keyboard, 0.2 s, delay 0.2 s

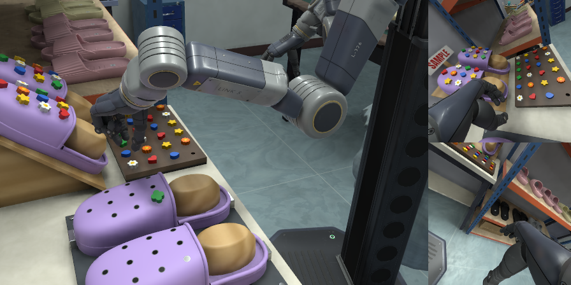R 201 511 1245, 0 100 0, -100 0 -9, 96, tips 15 -12 123, 21 106 124, 4 106 125, -13 107 122, -28 104 102. L -152 407 690, -2 99 11, 77 9 -64, 21, tips 15 -29 125, 24 -65 126, 6 -65 126, -10 -40 66, -22 -39 59. Base. Camera 523, 0 51 86, 100 -1 0

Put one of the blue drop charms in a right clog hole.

L> a5 f6 w18 k1 e8 x1
